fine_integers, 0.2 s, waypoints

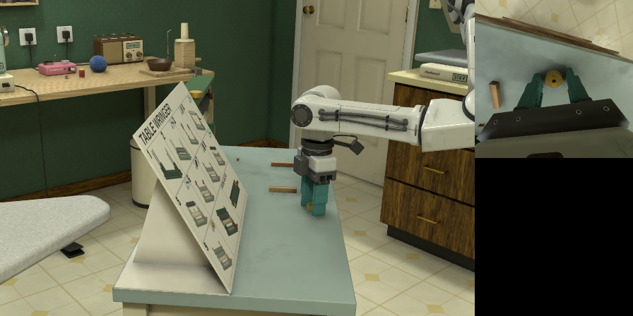R 554 293 13, 0 0 -100, -79 62 0, 43. Base. Camera 76 1376 517, 50 -80 -32, -84 -53 2
55391,29283,1336,-13732,28219,-10,4336,0,0,0

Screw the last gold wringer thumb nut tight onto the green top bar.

55392,29284,1312,-13733,28216,-10,336,1,-6,-3
